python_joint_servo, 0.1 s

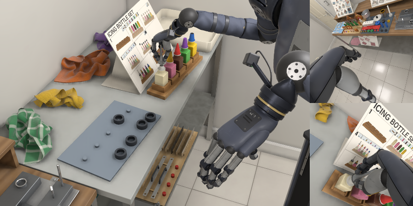R joints -40 27 52 119 28 -71 34, 243 -602 173, 1 0 -100, 56 -83 1, 12, tips 15 31 124, 24 56 126, 6 61 125, -10 43 56, -22 42 51. L joints 79 53 -58 124 63 -97 61, 498 202 437, 0 0 -100, -100 0 0, 96, tips 15 12 123, 21 -106 124, 4 -106 125, -13 -107 122, -28 -104 102. Torso joints 888. Camera 856 610 997, -34 -71 -62, -90 44 0
right.servo_j([-0.701, 0.476, 0.899, 2.082, 0.483, -1.240, 0.592])
right.gripper.move(0.012)
right.move_thumb(0.015, 0.031, 0.124)
right.move_index(0.024, 0.056, 0.126)
right.move_middle(0.006, 0.061, 0.125)
right.move_ring(-0.010, 0.043, 0.056)
right.move_little(-0.022, 0.042, 0.051)
left.servo_j([1.380, 0.924, -1.011, 2.162, 1.097, -1.699, 1.067])
left.gripper.move(0.096)
left.move_thumb(0.015, 0.012, 0.123)
left.move_index(0.021, -0.106, 0.124)
left.move_middle(0.004, -0.106, 0.125)
left.move_ring(-0.013, -0.107, 0.122)
left.move_little(-0.028, -0.104, 0.102)
torso.move(0.888)

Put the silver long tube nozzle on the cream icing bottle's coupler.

right.servo_j([-0.698, 0.422, 0.884, 2.059, 0.467, -1.146, 0.576])
right.gripper.move(0.000)
right.move_thumb(0.016, 0.043, 0.120)
right.move_index(0.023, 0.050, 0.124)
right.move_middle(0.006, 0.056, 0.123)
right.move_ring(-0.010, 0.042, 0.056)
right.move_little(-0.021, 0.042, 0.051)
left.servo_j([1.380, 0.925, -1.011, 2.162, 1.097, -1.698, 1.067])
